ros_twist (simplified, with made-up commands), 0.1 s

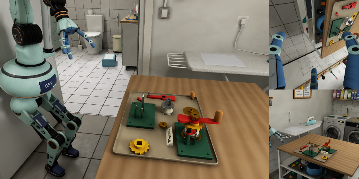R 368 -126 227, 49 -24 -84, 75 -38 54, 142, tips 0 -82 147, 71 41 147, -71 41 147. Base. Camera 878 -828 479, -26 84 -48, 95 31 2

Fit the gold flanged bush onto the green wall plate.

twist: {linear: {x: 0.091, y: 0.027, z: 0.056}, angular: {x: 1.03, y: -0.77, z: -1.33}}
gripper: {position: 0.142}
thumb: {thumb_x: 0.000, thumb_y: 0.000, thumb_z: 0.000}
index: {index_x: 0.000, index_y: 0.000, index_z: 0.000}
middle: {middle_x: 0.000, middle_y: 0.000, middle_z: 0.000}
cmd_vel: {linear: {x: 0.000, y: 0.000}, angular: {z: 0.00}}
